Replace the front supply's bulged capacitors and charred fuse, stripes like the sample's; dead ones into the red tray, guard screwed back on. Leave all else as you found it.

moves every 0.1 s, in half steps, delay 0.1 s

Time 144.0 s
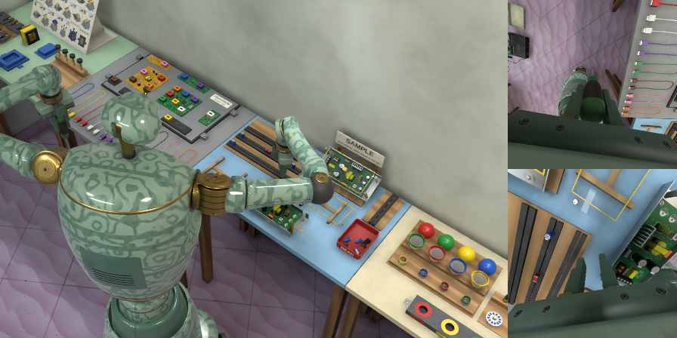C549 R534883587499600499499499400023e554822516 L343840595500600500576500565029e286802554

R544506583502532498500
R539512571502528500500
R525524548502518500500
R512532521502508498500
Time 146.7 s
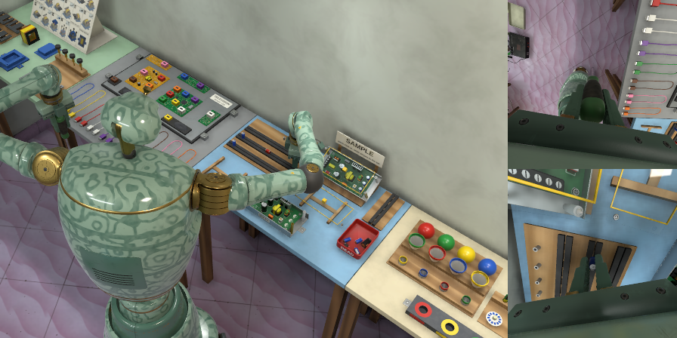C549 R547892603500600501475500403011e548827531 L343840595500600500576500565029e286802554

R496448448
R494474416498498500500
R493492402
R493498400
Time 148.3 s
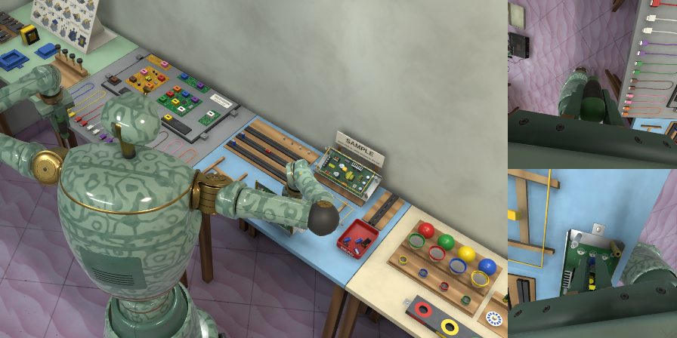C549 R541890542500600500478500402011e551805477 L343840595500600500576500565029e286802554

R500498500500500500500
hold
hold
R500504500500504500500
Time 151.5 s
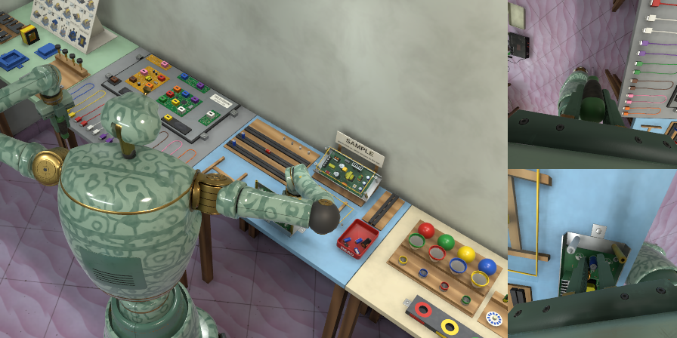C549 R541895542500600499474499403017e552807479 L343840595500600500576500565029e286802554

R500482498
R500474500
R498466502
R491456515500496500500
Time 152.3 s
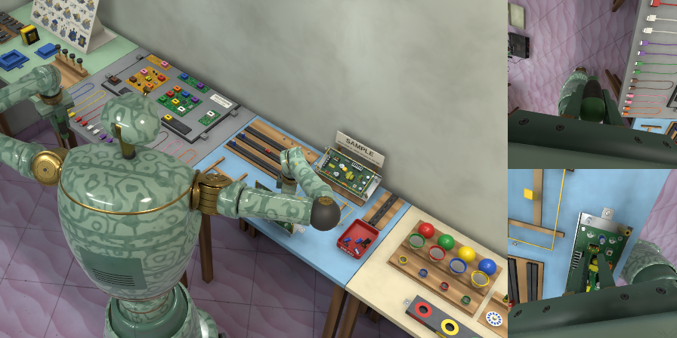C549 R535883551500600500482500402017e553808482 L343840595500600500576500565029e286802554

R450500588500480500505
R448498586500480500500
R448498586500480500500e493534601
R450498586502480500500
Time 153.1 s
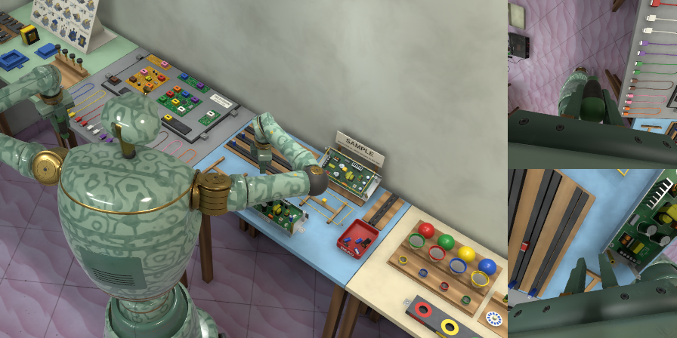C549 R513883590500600499511499401022e551824526 L343840595500600500576500565029e286802554

R450498586500482500500
R450498584502482500500
R450498586502480500500
R452500586502480500500
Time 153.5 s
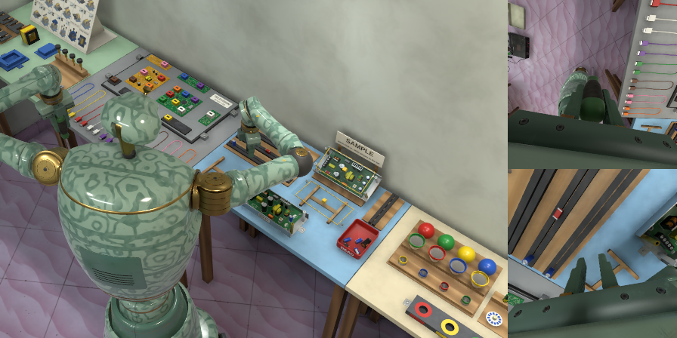C549 R504883608500600499524499403022e541826546 L343840595500600500576500565029e286802554

R450500586502480500500
R452506582502482500500
R459512573502484500500
R475526546502490500500
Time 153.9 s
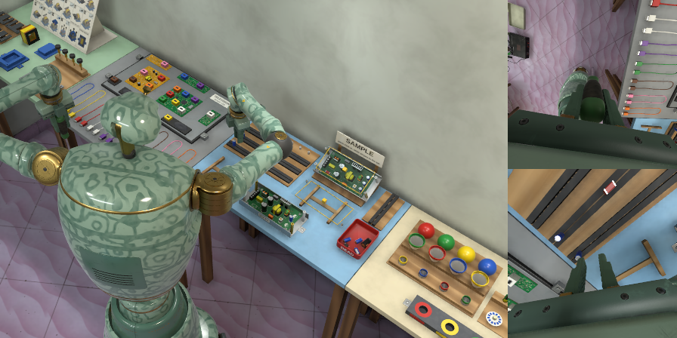C549 R492884628500600499539499408022e525825562 L343840595500600500576500565029e286802554

R489534521
R500526504502498502500
R502508500
hold
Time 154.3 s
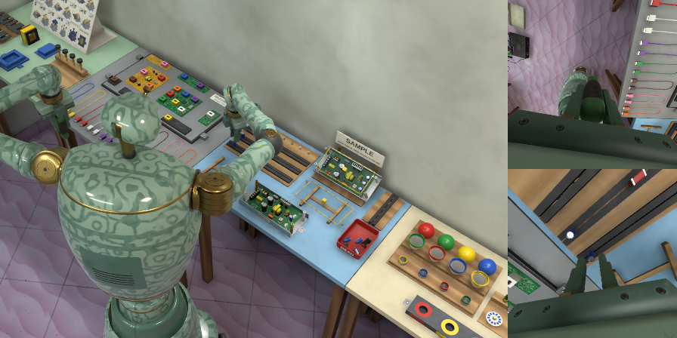C549 R490890633500600500543500410022e518827567 L343840595500600500576500565029e286802554

hold
R500512502
R500524504
R500526502
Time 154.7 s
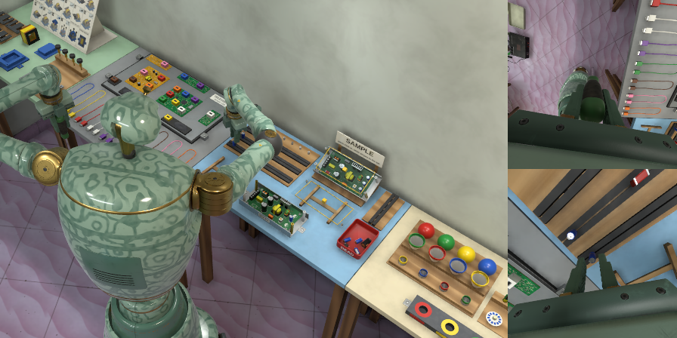C549 R490891634500600500543500410022e518828567 L343840595500600500576500565029e286802554

R500520498
R500510498
hold
hold
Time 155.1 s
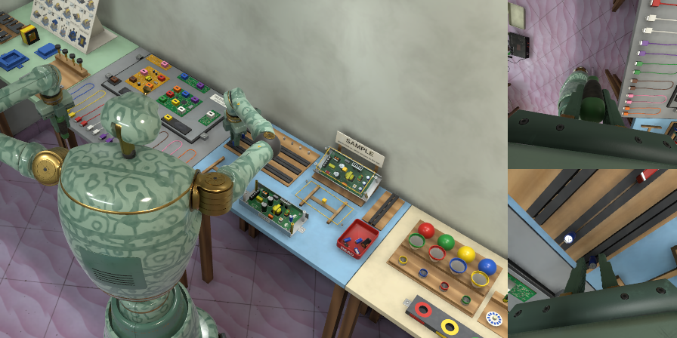C549 R490895634500600500543500410022e517830567 L343840595500600500576500565029e286802554

R500500500500500500477
hold
R500498498
hold
hold
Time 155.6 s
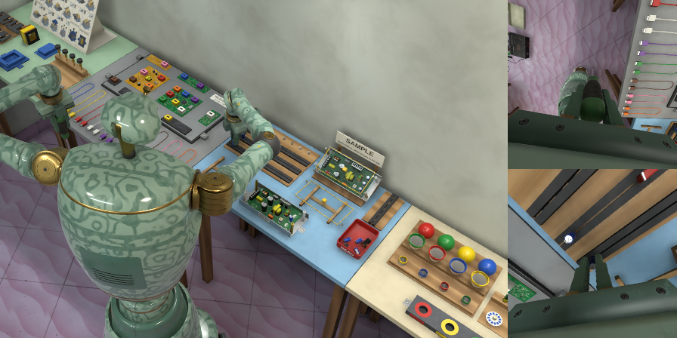C549 R490895634500600500543500410011e517830567 L343840595500600500576500565029e286802554

hold
R500480500
R502458498
R507434487
R514426473e535468485
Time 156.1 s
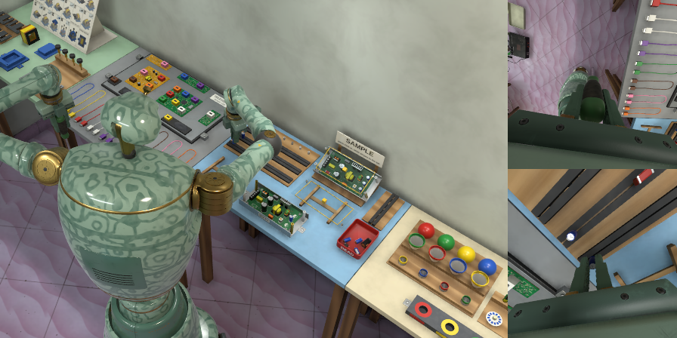C549 R490891634500600500543500410011e518827567 L343840595500600500576500565029e286802554

R534450447
R551478424
R558496412
R560500410
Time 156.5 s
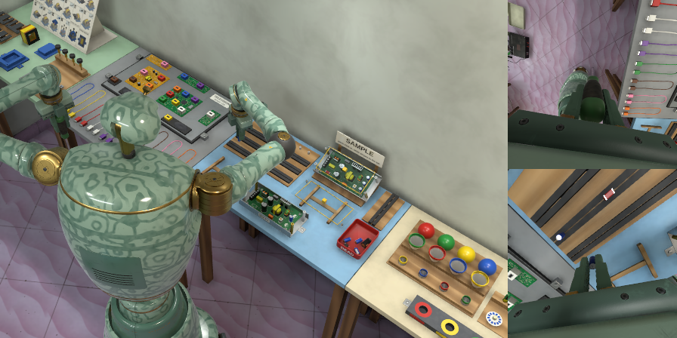C549 R496880623500600501543501410011e530823559 L343840595500600500576500565029e286802554

R558500410
R558500408
R560502408
R560502410
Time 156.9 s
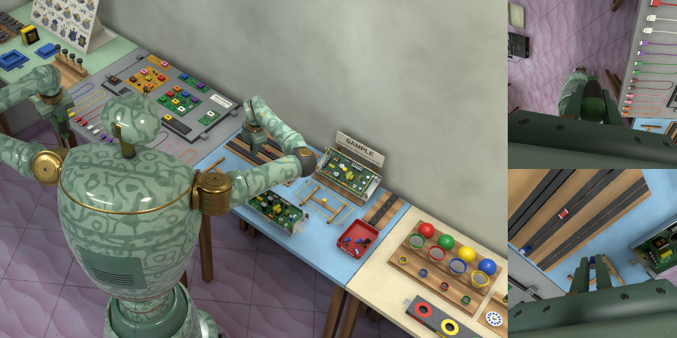C549 R509880603500600501543501410011e545822540 L343840595500600500576500565029e286802554

R558500412
R558500410
R560502410
R560502408
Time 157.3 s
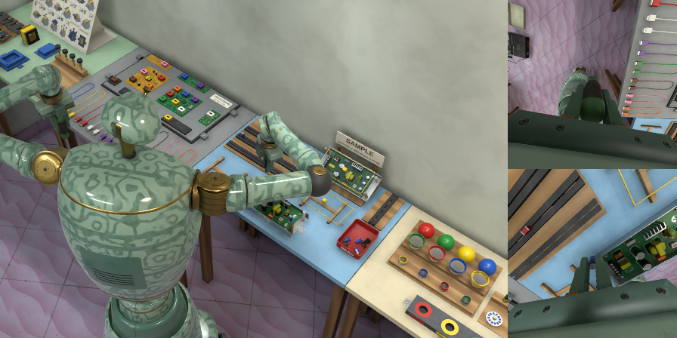C549 R521880584500600501543501410011e553819519 L343840595500600500576500565029e286802554

R558500410498498498500
R556500412
R558500412498500500500
R556504414
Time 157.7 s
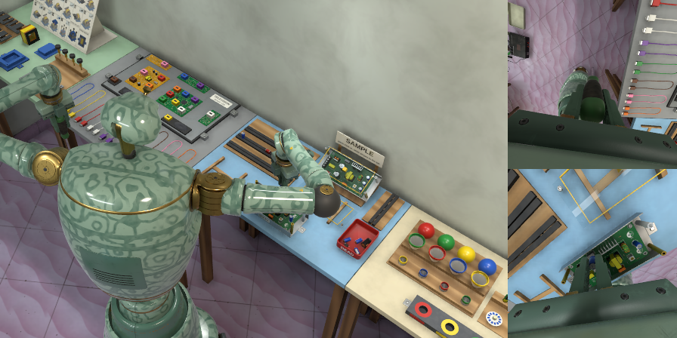C549 R534880564500600500544500410011e555814496 L343840595500600500576500565029e286802554

R545522431
R533540450
R518546475
R507542491
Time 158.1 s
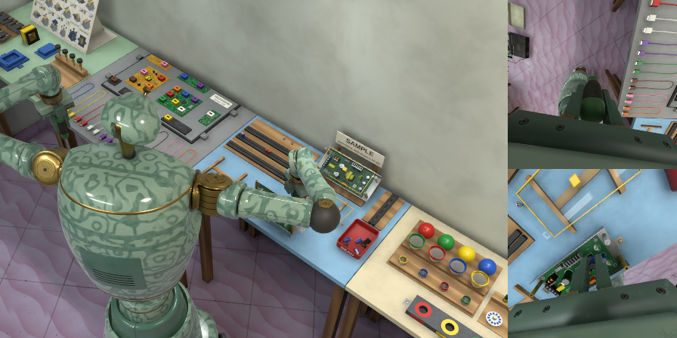C549 R543883549499600499543500410011e552809480 L343840595500600500576500565029e286802554

R502526498
hold
hold
hold
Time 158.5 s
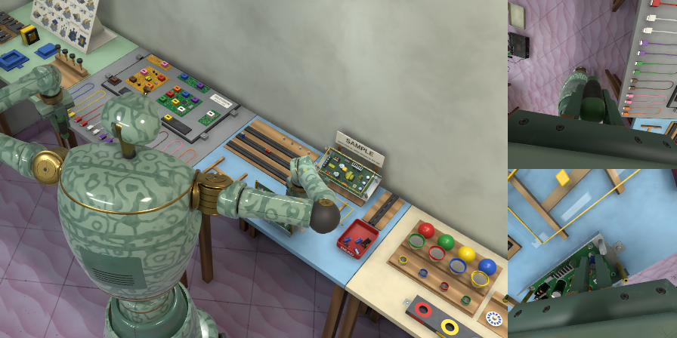C549 R545891547500600499543499410011e553809481 L343840595500600500576500565029e286802554

R500504500
R500508500
R500508500
R500506500
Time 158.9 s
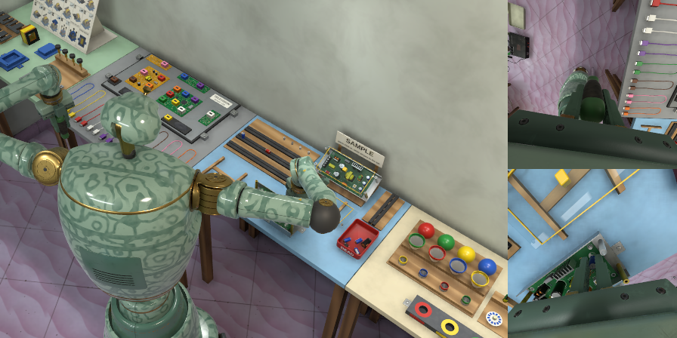C549 R545892547500600499543499410011e553809481 L343840595500600500576500565029e286802554

R500506500
R500506500
R500508500
R500508498
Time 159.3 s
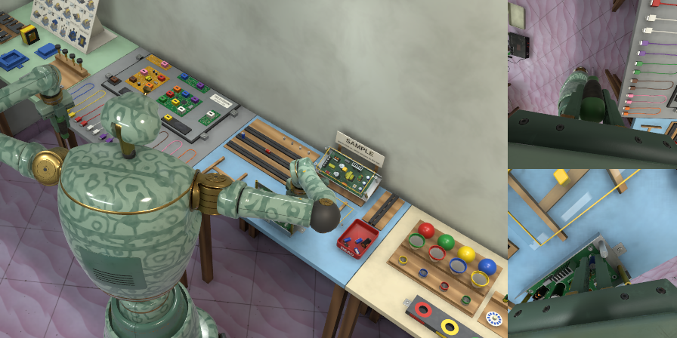C549 R545893547500600499543499410011e553809482 L343840595500600500576500565029e286802554

R500510498
R500510498
R500508498
hold
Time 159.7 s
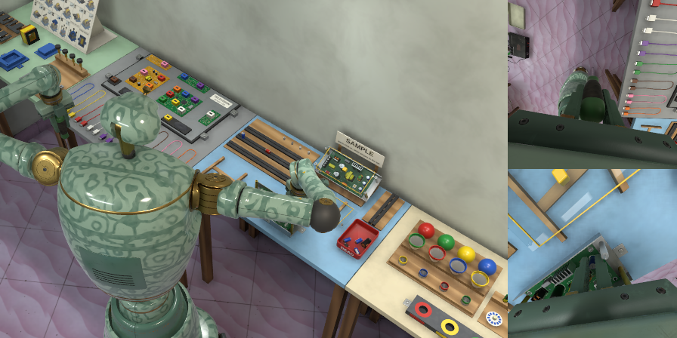C549 R545894547500600499543500410011e553810482 L343840595500600500576500565029e286802554

hold
hold
R500510500
R500516500
hold
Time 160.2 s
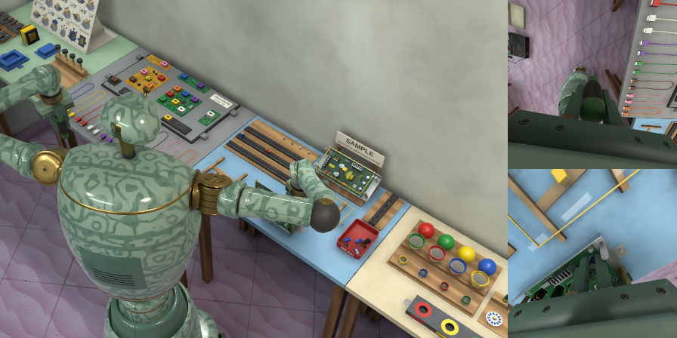C549 R545895547500600499543499410012e553810482 L343840595500600500576500565029e286802554

hold
R500508498
R500504498
hold
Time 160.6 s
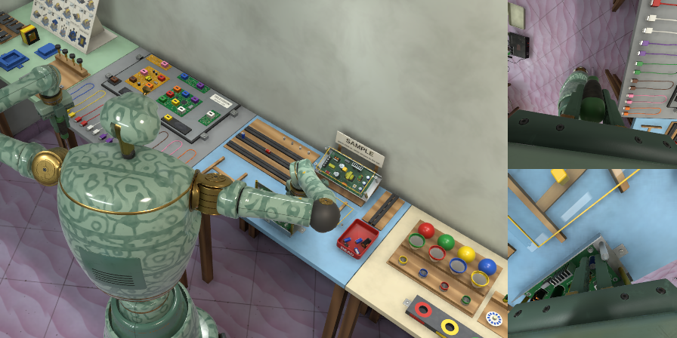C549 R545895547500600499543500410011e553810482 L343840595500600500576500565029e286802554

hold
R500500500
R500498500
hold
R500498500502500500510
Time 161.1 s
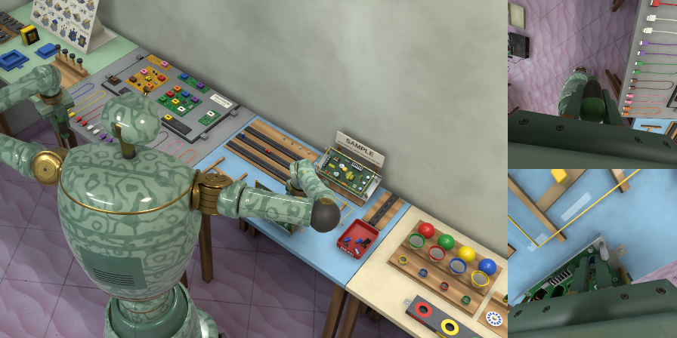C549 R545895547500600499543499410011e553810482 L343840595500600500576500565029e286802554

R500498500502500500506
hold
hold
R500498500
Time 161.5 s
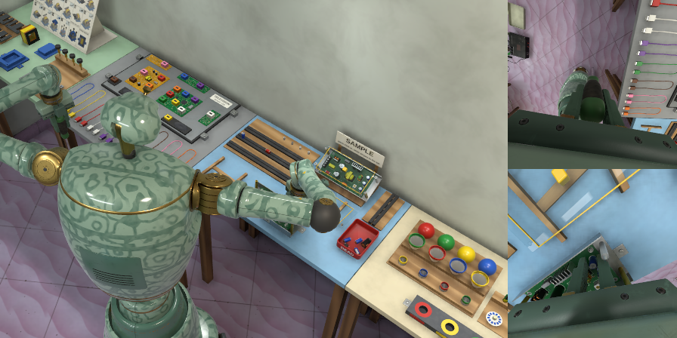C549 R545895547500600500543500410017e553810482 L343840595500600500576500565029e286802554

R500490500
R500482498
R500476498
R498470502
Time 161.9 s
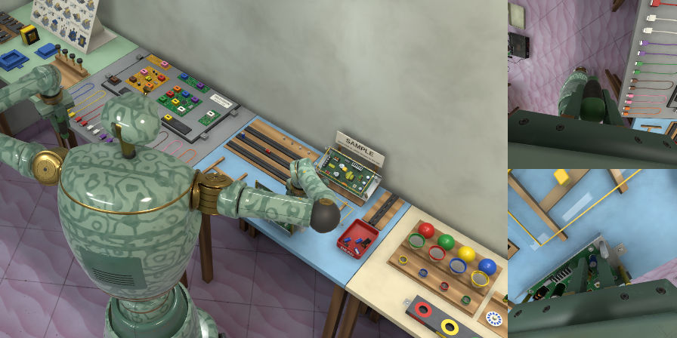C549 R545893547500600500543500410017e553809481 L343840595500600500576500565029e286802554

R491460515498498500500
R482454533500496500500
R468468560500492500500
R458488583500490500500
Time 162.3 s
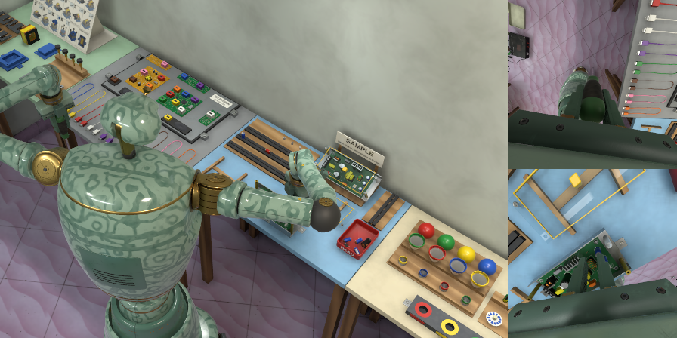C549 R543884551500600500545500411017e553809482 L343840595500600500576500565029e286802554

R454500591500488500500
R454500591500488500505
R454498589500488500500e495526601
R454498591502488500500
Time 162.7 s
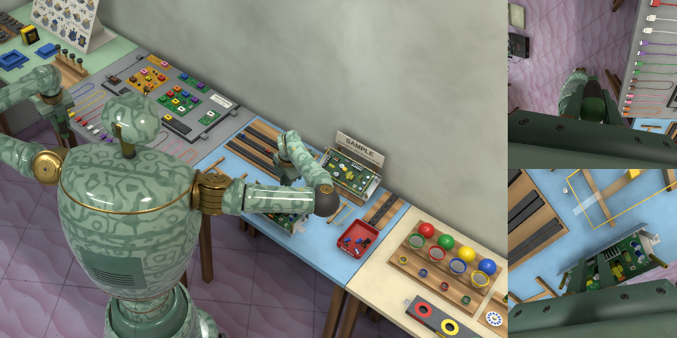C549 R534883570500600499552500415023e555817502 L343840595500600500576500565029e286802554

R452498592502488500500
R452500592500488500500
R454500589500488500500
R454500589502488500500
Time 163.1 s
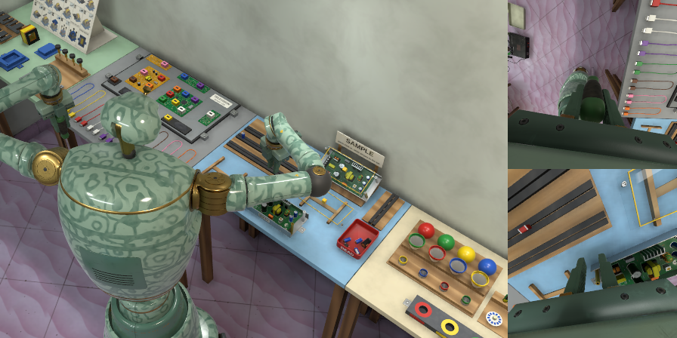C549 R523883591500600499560499420022e551821525 L343840595500600500576500565029e286802554

R454498589502488500500
R454498589502488500500
R454500591502488500500
R454500591502488500500
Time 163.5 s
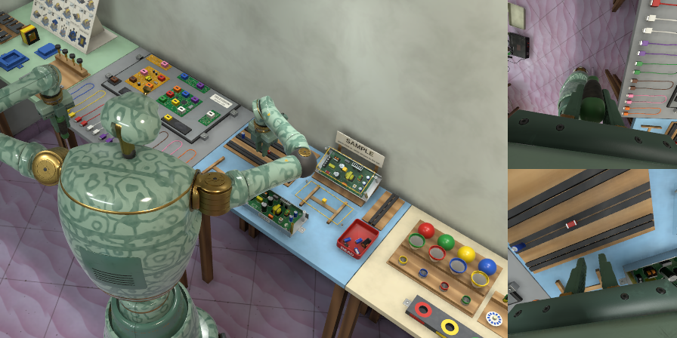C549 R513883611500600499567499426022e542823545 L343840595500600500576500565029e286802554

R454498591502488500500
R456500589502488500500
R456504587502490500500
R461508579504490500500
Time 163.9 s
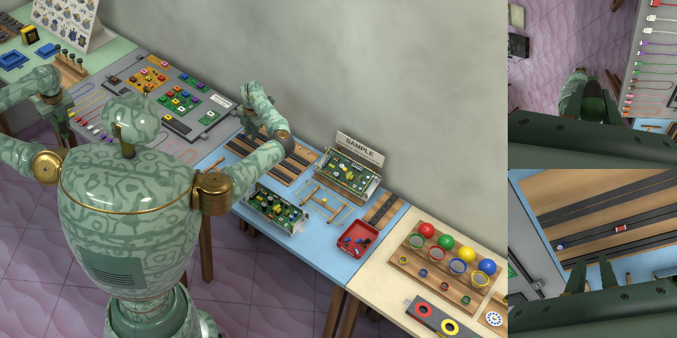C549 R503883632500600499574499432022e525822563 L343840595500600500576500565029e286802554

R476522554
R490534523502496498500
R500524506
R502508502
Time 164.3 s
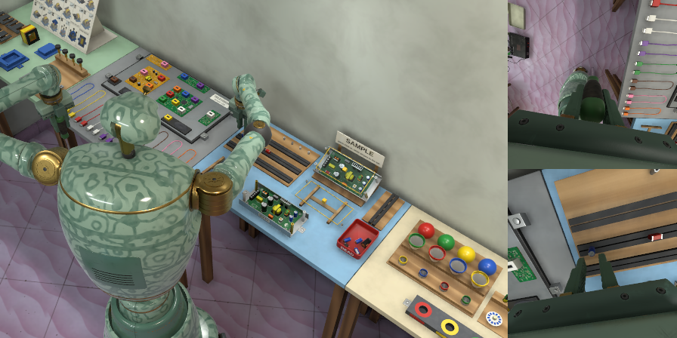C549 R497888644500600499577500436022e508823573 L343840595500600500576500565029e286802554

hold
hold
R502514500500504500500
R502526500500508500500
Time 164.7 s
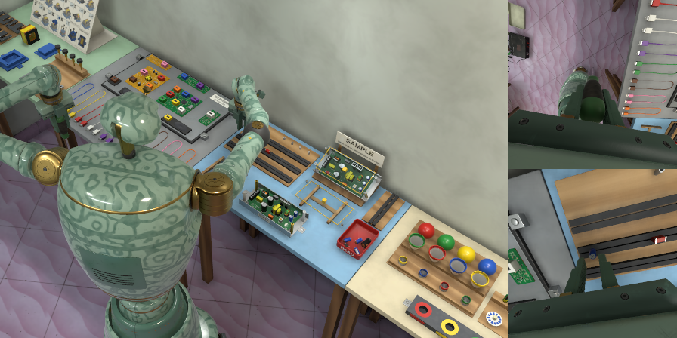C549 R497889644500600500577500436022e508824573 L343840595500600500576500565029e286802554

R500528500
R500522500
R500514498
hold
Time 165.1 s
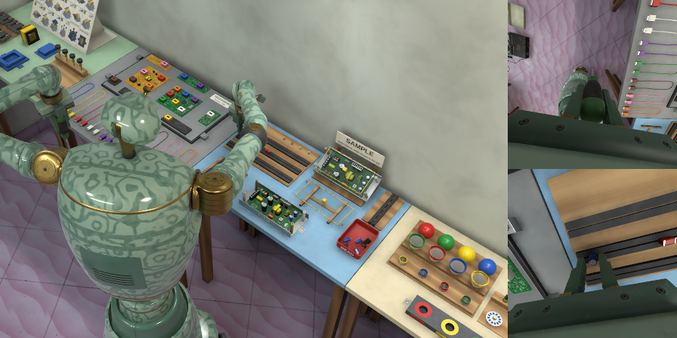C549 R497894644500600500575499434022e506827573 L343840595500600500576500565029e286802554

hold
hold
R502498500500500500477
hold
hold
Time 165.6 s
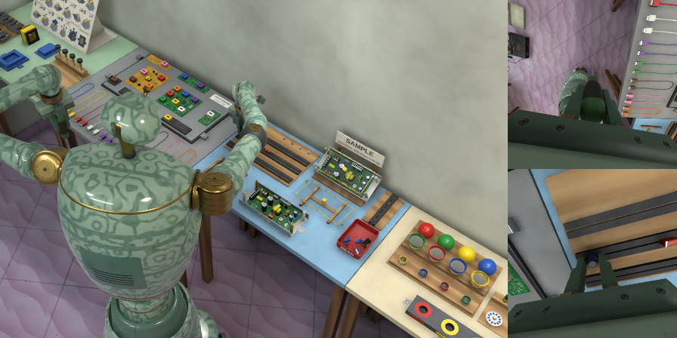C549 R498895644500600500575500434022e505827573 L343840595500600500576500565029e286802554

R498498498
hold
hold
R500480500
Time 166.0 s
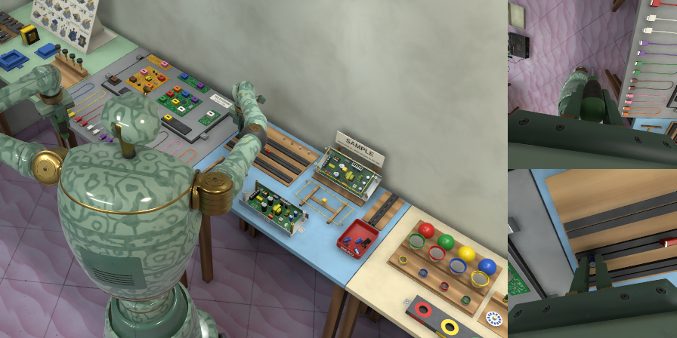C549 R498895644500600500575499434011e506827573 L343840595500600500576500565029e286802554

R502458498
R505436488
R510426471
R522448440
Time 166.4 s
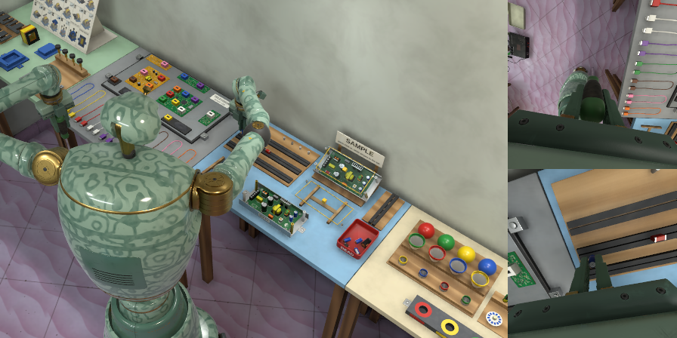C549 R498887643501600500575500434011e510823572 L343840595500600500576500565029e286802554

R532478414e600500437
R537494401
R537500399
R535500399
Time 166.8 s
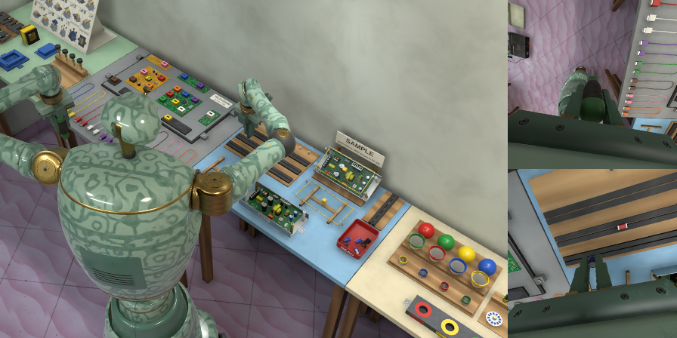C549 R504880627501600501575500434011e530821559 L343840595500600500576500565029e286802554

R537500401
R539500401
R537502399
R537502397
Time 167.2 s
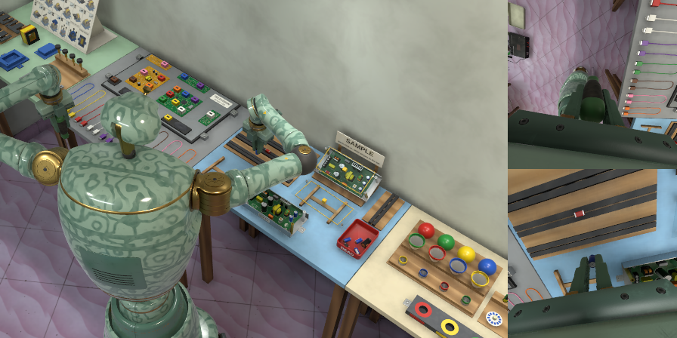C549 R512880605500600501575500434011e545820541 L343840595500600500576500565029e286802554

R537500399
R537500401
R537502399
R537502399
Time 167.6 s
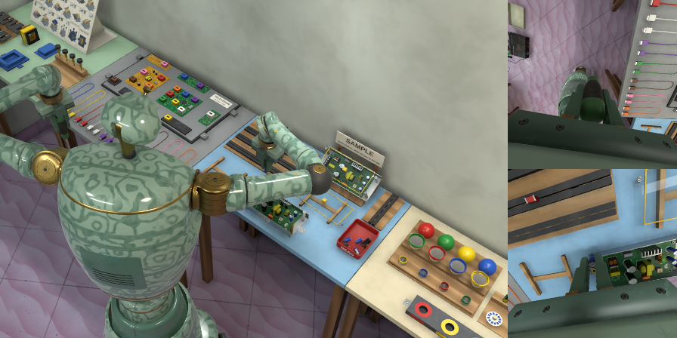C549 R520880583500600500575500434011e553818519 L343840595500600500576500565029e286802554

R537500401
R537500401
R537500401
R537502399
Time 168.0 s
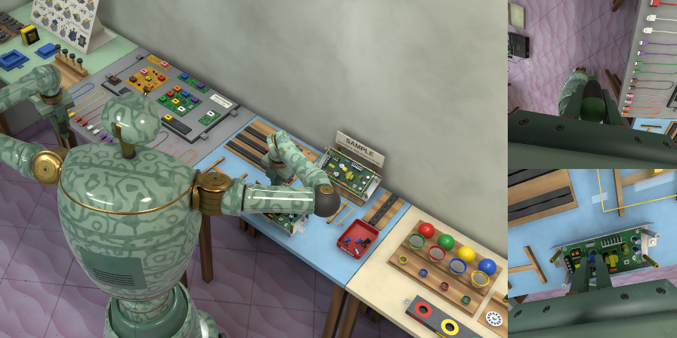C549 R526880564500600500575500434011e555814495 L343840595500600500576500565029e286802554

R535504405
R531522422
R522540444
R512546471
